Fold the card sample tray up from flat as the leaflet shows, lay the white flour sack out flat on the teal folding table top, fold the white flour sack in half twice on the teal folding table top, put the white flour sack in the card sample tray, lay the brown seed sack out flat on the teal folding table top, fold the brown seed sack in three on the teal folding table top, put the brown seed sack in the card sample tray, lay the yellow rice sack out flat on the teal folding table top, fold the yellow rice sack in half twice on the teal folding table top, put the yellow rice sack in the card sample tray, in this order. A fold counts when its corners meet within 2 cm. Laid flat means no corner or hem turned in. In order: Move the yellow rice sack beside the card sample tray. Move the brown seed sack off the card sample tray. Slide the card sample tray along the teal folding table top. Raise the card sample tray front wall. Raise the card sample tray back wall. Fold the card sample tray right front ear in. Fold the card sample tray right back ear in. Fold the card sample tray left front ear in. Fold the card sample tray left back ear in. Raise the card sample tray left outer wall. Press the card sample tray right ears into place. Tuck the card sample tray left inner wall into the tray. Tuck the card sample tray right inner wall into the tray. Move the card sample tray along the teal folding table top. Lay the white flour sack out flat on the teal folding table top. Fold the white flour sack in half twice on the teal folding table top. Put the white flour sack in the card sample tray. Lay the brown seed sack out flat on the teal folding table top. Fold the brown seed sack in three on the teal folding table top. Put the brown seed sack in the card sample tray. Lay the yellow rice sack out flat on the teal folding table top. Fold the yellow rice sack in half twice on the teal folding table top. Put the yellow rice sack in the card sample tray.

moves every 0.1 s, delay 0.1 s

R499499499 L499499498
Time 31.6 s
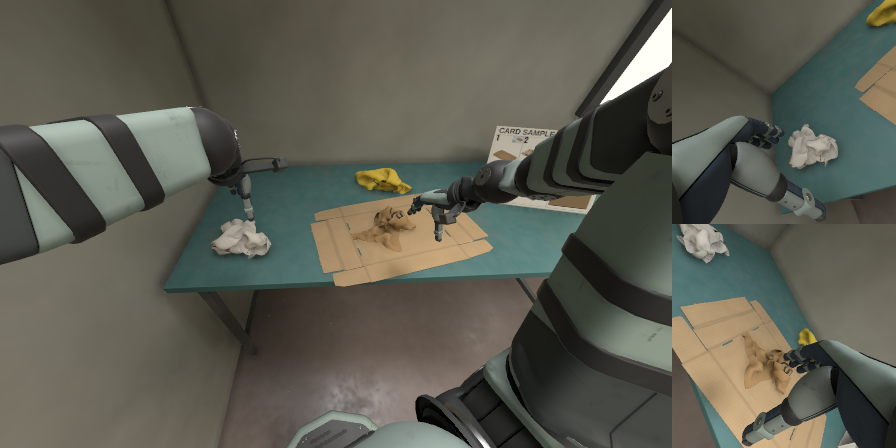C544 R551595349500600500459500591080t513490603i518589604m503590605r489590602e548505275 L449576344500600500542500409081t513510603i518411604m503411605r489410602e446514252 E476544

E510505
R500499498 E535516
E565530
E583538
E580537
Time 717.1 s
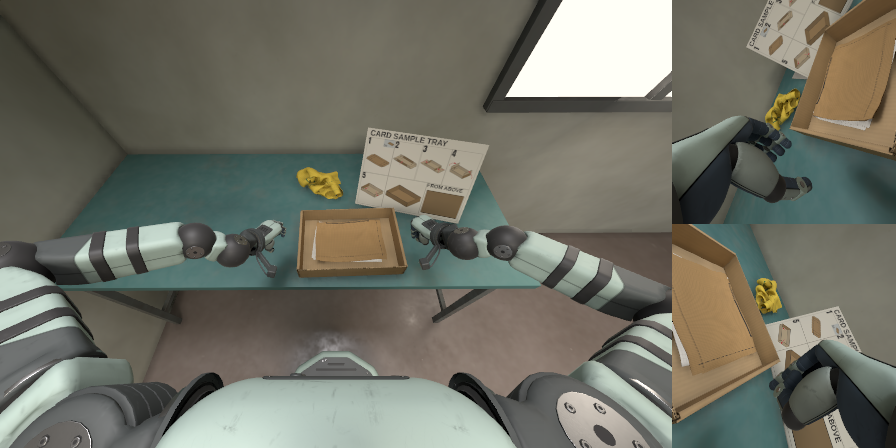C555 R560646340506598519458485589000t518537567i515540604m505537562r492534556e619582264 L452646334493598519459514410041t513487605i518434605m503434605r490434602e385573277 E500555

R500500499
hold
hold
Rt499500506i499508502m500500504
Rt498494524i498523504m499502518r500499511
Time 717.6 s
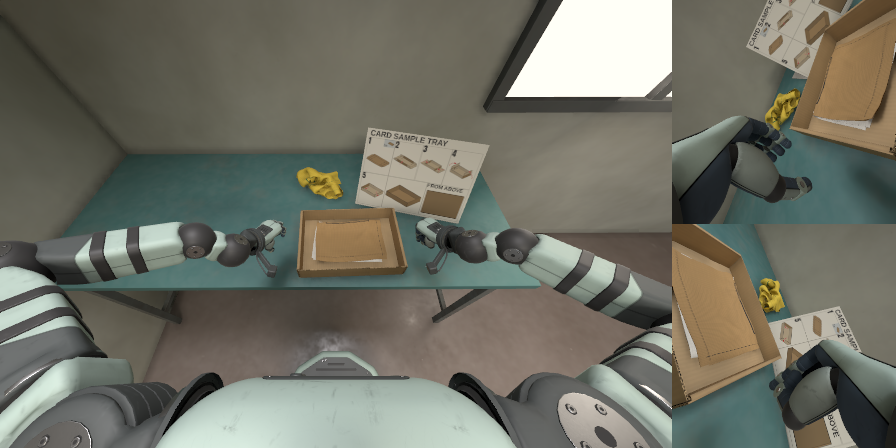C555 R561645338507598518457486589000t518537567i515540604m505537562r492534556e620581262 L452646334493598518459514410041t513487605i518434605m503434605r490434602e385573277 E500555

Rt496474535i499536502m498519535r499508532
Rt496459529i503538499m499546537r497538545
Rt497459513i504529496m499545523r498552533
R499499499t499475501i503518496m500531507
Rt499488498i502509497m500516500r500523500
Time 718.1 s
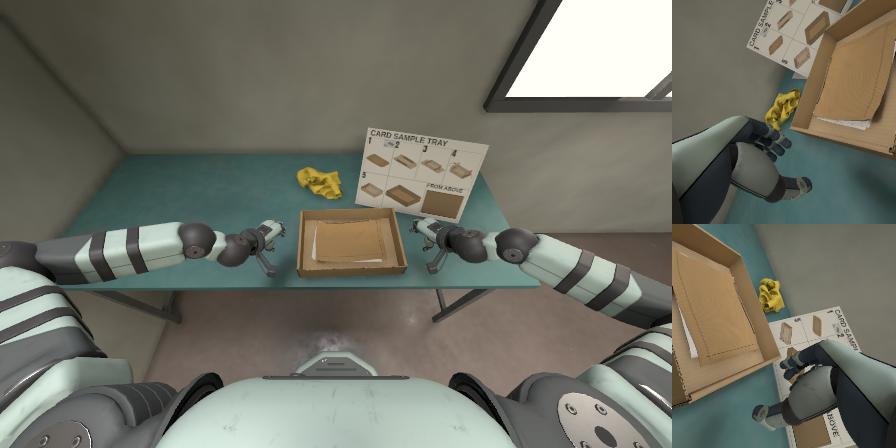C555 R561645338507598518457486589063t513501605i516580607m503574605r489565602e620581263 L452646334493598519459514410041t513487605i518434605m503434605r490434602e385573277 E500555

Rr500511499
hold
hold
R497492487499500504500t500502501i500501500m500498500r500499500 L515502511501506497500t500501500i500498500m500499500r500498500
R493485475498501508500t500505501i500497500m500495500r500495500 L531504522502512493500t500505500i500495500m500495500r500495500
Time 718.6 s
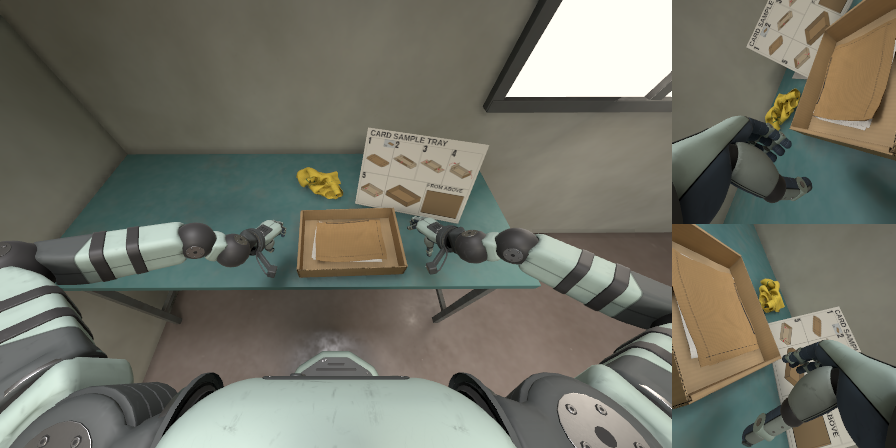C555 R561645338507598518457486589080t512489603i517585605m503590605r489590602e620581263 L452646334493598519459514410041t513487605i518434605m503434605r490434602e385573277 E500555

R492482471497501510500t500508501i500494500m500492500r500491500 L537505526503514492500t500508500i500492500m500492500r500492500e516514518
R492483471497501510500t500510501i500491500m500490500r500490500 L536505526504514492500t500507500i500493500m500493500r500493500
R492483471497501510500t501510501i500490500m500489500r500490500 L536504527504514492500
R491482471497501510500i500490500m500489500r500490500 L537504527503515492500
R491483471497501510500t500504499i500490500m500489500r500489500 L537505527503515492500
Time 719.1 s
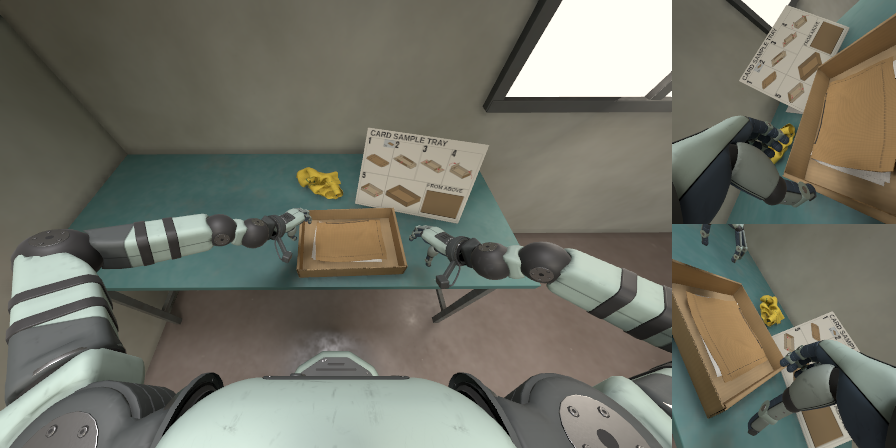C555 R556637323490599514462483591064t512500606i517576606m503578605r489578603e624576251 L471649349511597523441525423056t512495605i518426605m503426605r489426602e393579287 E500555

R492484473497501509500t500503498i500497500m500495500r500496500 L534505525503513492500
R495490483498501505500t500506499i500497500m500495500r500496500 L520502515502508495500
R498497493499500502500t500505500m500499500r500497500 L506500503
R498499498t500509500i500491499m500495499
Rt500501500i500499500m500498500r500499500
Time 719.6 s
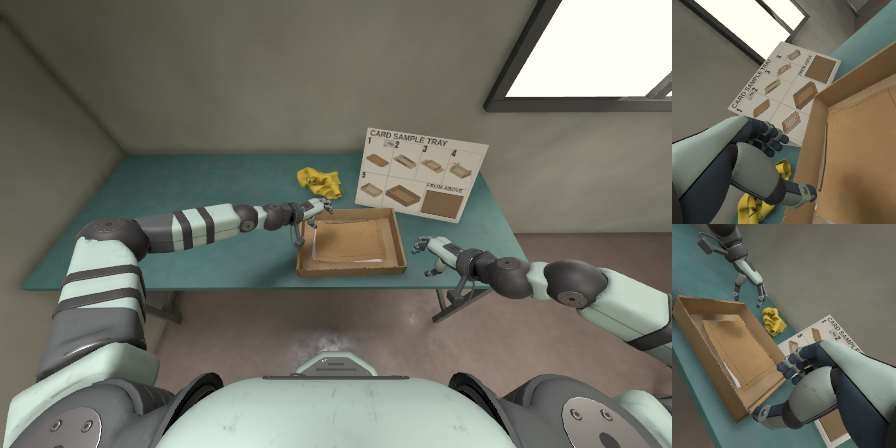C555 R553630313478597510465482592046t513508605i517567606m503567605r489568603e625573241 L484651359525594523431534436057t512495605i518426605m503426605r489425602e403583295 E500555

Rt500502500m500499500r500499500
Rt500501500
L499500500
L499500501
R499500499
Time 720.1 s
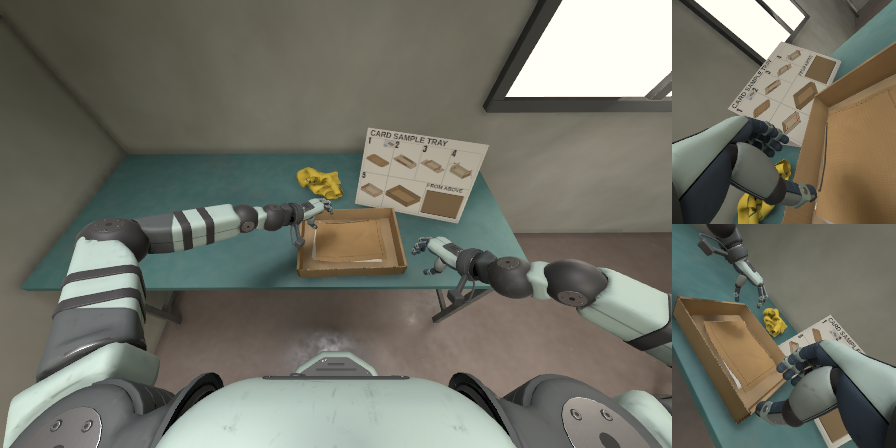C555 R553630313477597510465482592040t513512605i517566606m503565605r489566603e625573242 L484651359525594523431534436057t512495605i518426605m503426605r489425602e404583295 E500555

hold
hold
hold
B502500500
B509500500
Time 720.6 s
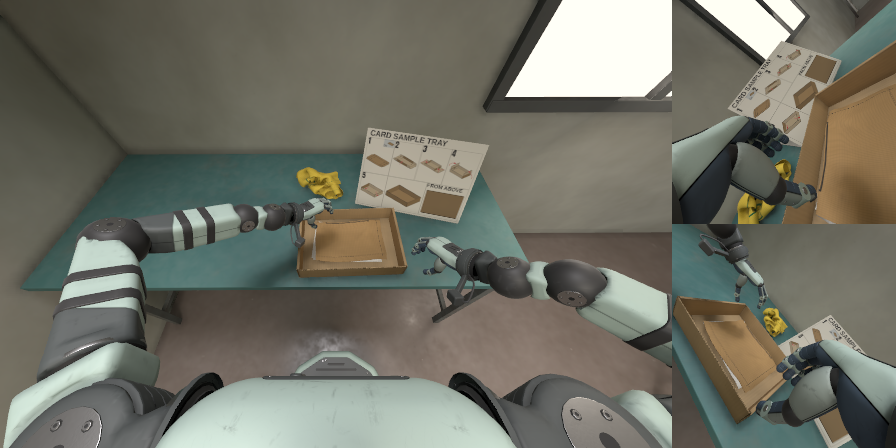C555 R553630313477597510465482592040t513513605i517566606m503565605r489566603e625573242 L484651360525594523431534436057t512495605i518426605m503426605r489425602e404583295 E500555

B520500500
B531499500
B539499501
R500501504 B545499501
B549499500
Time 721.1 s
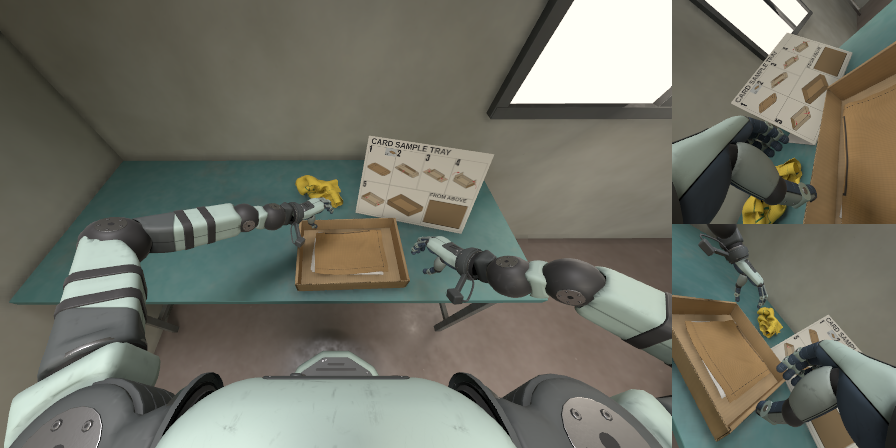C555 R553631314477597510465482592040t513513605i517566606m503565605r489566603e625573240 L484651360525594523431534436057t512495605i518426605m503426605r489425602e404583293 E500555

B548498500
B546498500
B541499500
B534500500
B524500501
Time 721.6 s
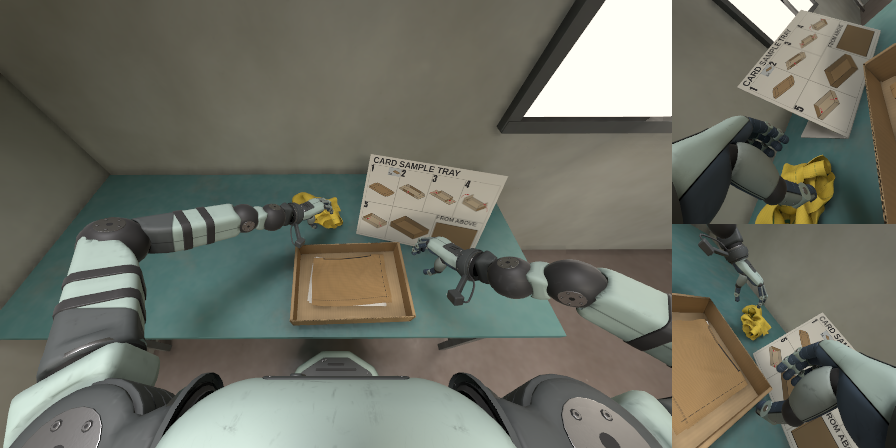C555 R553631313477597510465483592040t513513605i517566606m503565605r489566603e625573239 L484651359525594523431534436057t512495605i518426605m503426605r489425602e404583292 E500555

B513499501
hold
hold
hold
hold
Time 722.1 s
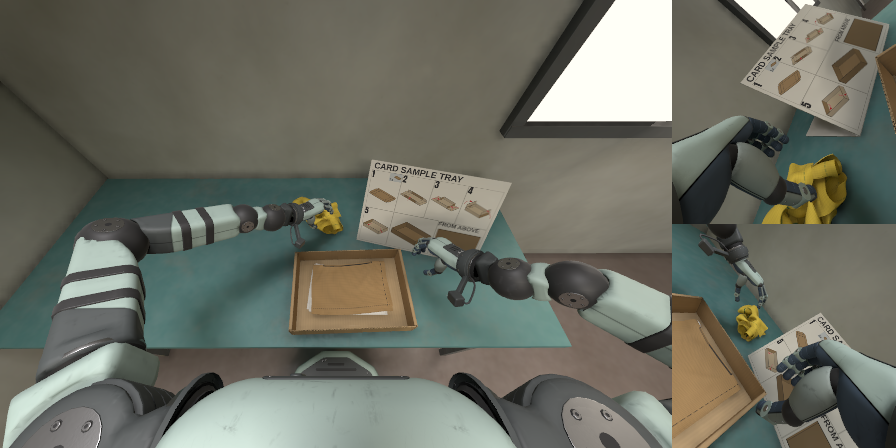C555 R553630313477597510465482592040t513513605i517566606m503565605r489566603e625573242 L484651359525594523431534436057t512495605i518426605m503426605r489425602e403583295 E500555

hold
hold
hold
hold
L508514509500503500500i500501500m500501500r500501500
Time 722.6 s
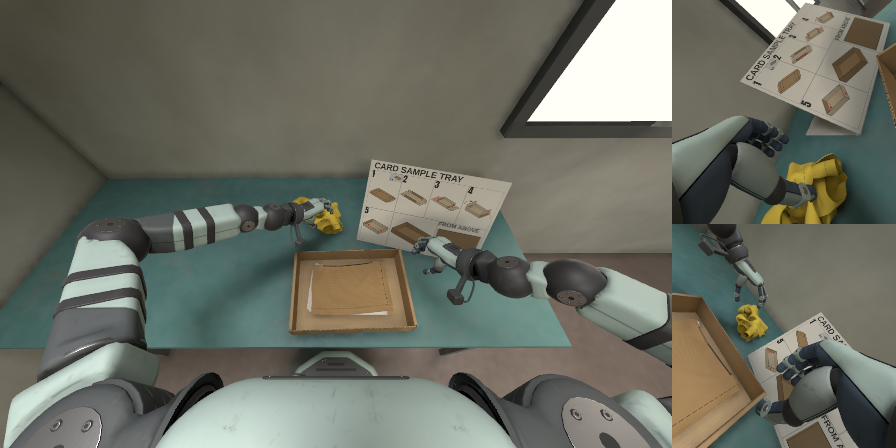C555 R553631313477597510465483592040t513513605i517566606m503565605r489566603e625573242 L484651360525594523431534436057t512495605i518426605m503426605r489425602e404583295 E500555

L517529522500506500500t500497500i500504500m500504500r500504500
L521536526500507500500t500496500i500503500m500502500
L520535525501506500500t501480498i500511499m500506499
L516531519501505500500t500500499i500501500m500501500
L510527511501503500500t500503500
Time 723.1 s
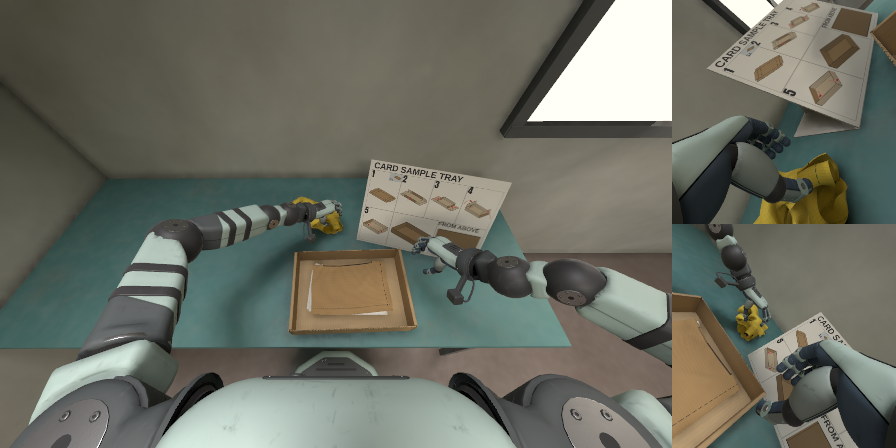C555 R553631313477597510465483592040t513513605i517566606m503565605r489566603e625573241 L493667371527594520424534444041t513485604i518433605m503430605r489429602e421592301 E500555

L503524504
L499522501
L498521500
R499500500 L500519499
L500512499
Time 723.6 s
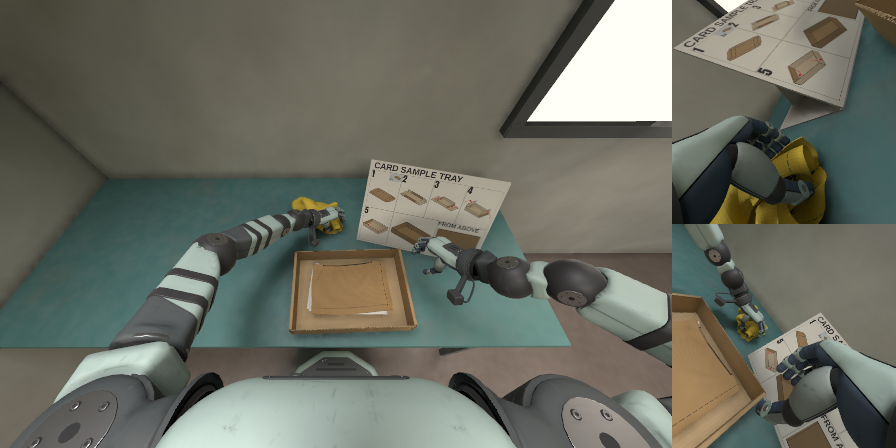C555 R553630313477597510465482592040t513513605i517566606m503565605r489566603e625573242 L495680374528594520423534445050t513492605i518430605m503429605r489429602e434603301 E500555

L499504498500500500500
Lt500502500
hold
Lt500499500i500502500m500502500r500502500
Lt500496500i500505500m500505500r500505500
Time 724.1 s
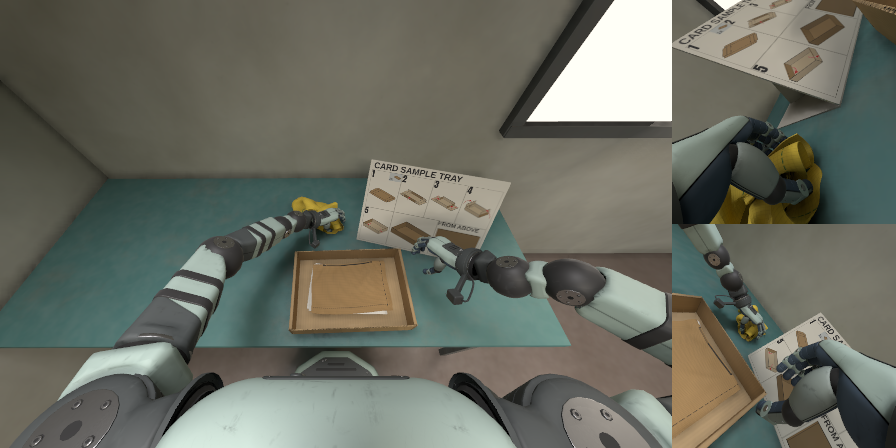C555 R553631314477597510465482592040t513513605i517566606m503565605r489566603e625573243 L495681375528594520423534446048t512490604i518430605m503429605r489429602e437605301 E500555

Lt500496500
L499503498t500496500i500505500m500505500r500505500
Lt500497500i500505500m500505500r500505500
Lt500497500i500505500m500505500r500505500
Lt500497500i500506500m500505500r500505500
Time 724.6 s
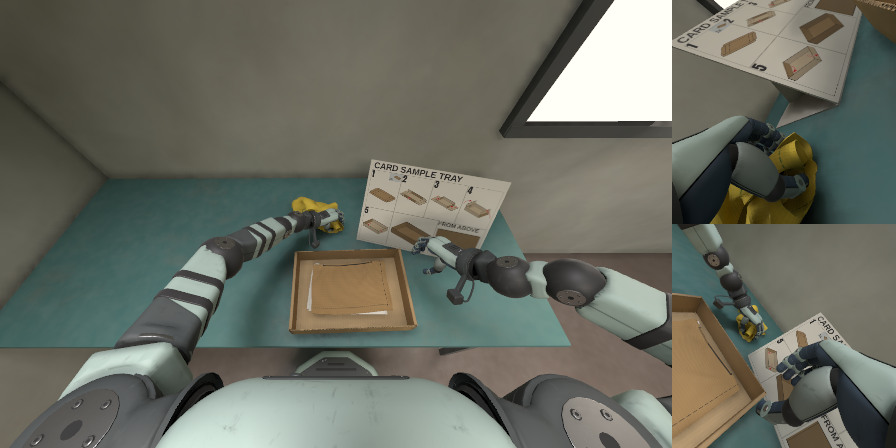C555 R553631314477597510465482592040t513513605i517566606m503565605r489566603e625573242 L495682374527594520423534445033t512482604i518437605m503437605r490437602e437606300 E500555

Li500506500m500505500r500505500
Lt500498501i500506500m500505500r500505500
Lt500498501i500506500m500505500r500505500
Lt500497501i500506500m500505500r500505500
Lt500496500i500506500m500505500r500505500
